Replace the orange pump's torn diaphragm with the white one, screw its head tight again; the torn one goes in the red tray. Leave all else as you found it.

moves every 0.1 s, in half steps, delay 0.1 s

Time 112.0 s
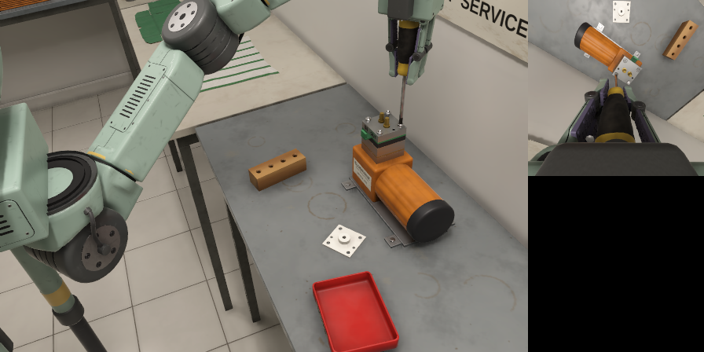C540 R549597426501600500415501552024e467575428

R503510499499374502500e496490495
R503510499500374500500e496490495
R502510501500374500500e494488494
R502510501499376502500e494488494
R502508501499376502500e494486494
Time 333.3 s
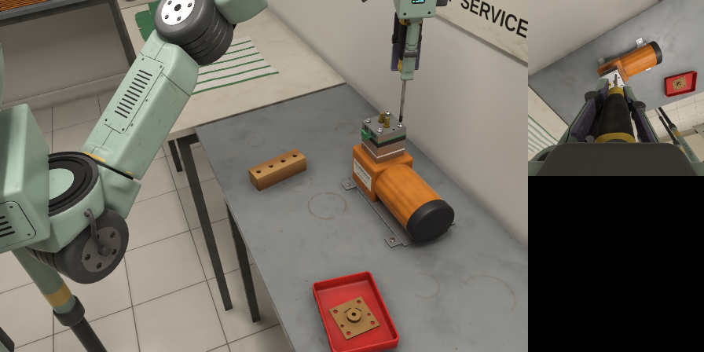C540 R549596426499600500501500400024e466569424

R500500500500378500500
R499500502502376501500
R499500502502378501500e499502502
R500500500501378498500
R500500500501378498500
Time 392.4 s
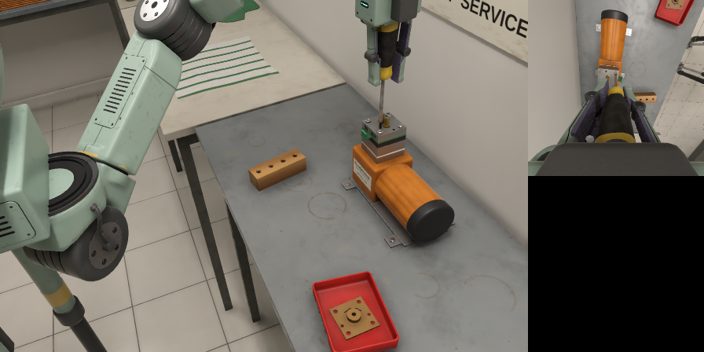C540 R539596423499600500416500445024e457570431

R500500500500378500500e502504501
R500500500500378500500
R500500500500380500500e503506502
R500498500500376500500
R500500500500378500500e499502502
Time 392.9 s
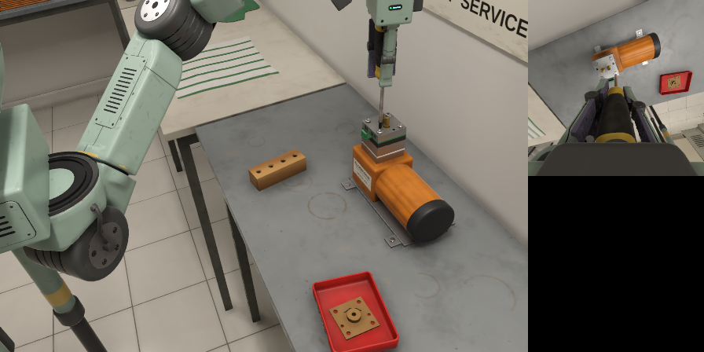C540 R539596423499600500513500401024e457570431

R500500500500378500500
R500500500500380500500e501504503
R500498500500376500500
R500500500500376500500e500506504
R499500502500378500500
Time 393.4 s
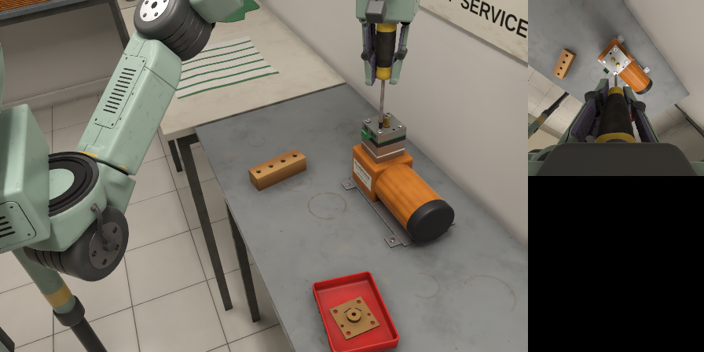C540 R539596423500600499595500468024e456570431

R499500502500376500500e500504504
R498500499500384500500
R500510500500412500500
R500518500500456500500
R500516500500504500500
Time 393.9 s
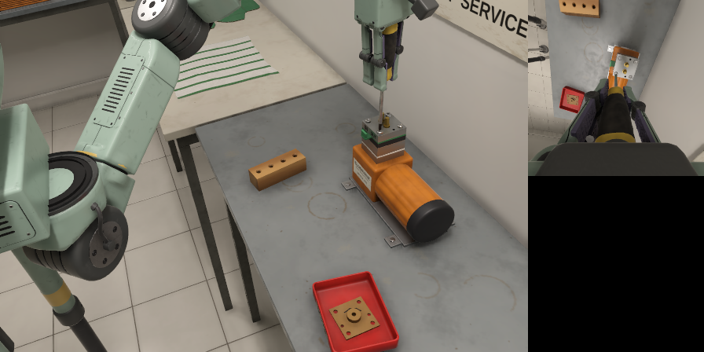C540 R539597423501600499582500558024e455570432

R500508500500546500500
R500508500500584500500e509520508
R502508501499610502500e512524507
R502508501501622503500e516526508
R502508501500624500500e509518508
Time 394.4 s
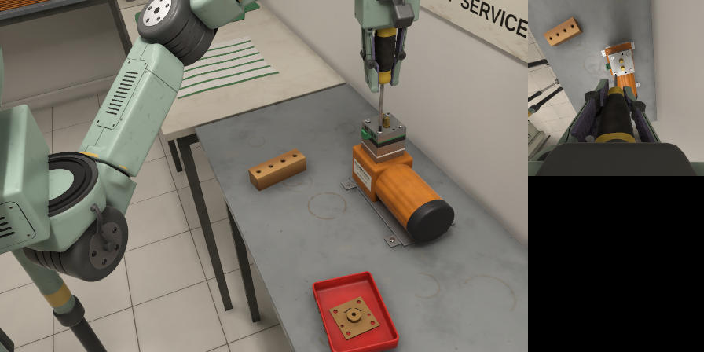C540 R539598423501600499600499499024e457574434

R500508500500622500500e508516507
R502508501500626500500e510520506
R502508501501628503500e512516503
R502508501499624502500e506508501
R500508500500626500500e501504503
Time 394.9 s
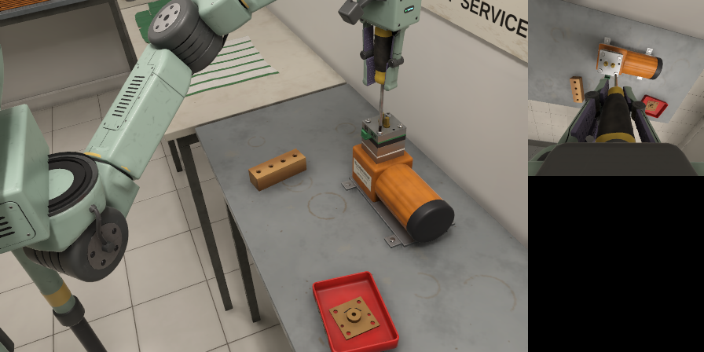C540 R539598423499600500542500409024e460578435

R500508500500622500500e499502502
R502508501499622502500e499502502
R502508501499626502500e499502502
R500508500500628500500e502504504
R500508500500626500500e498506503
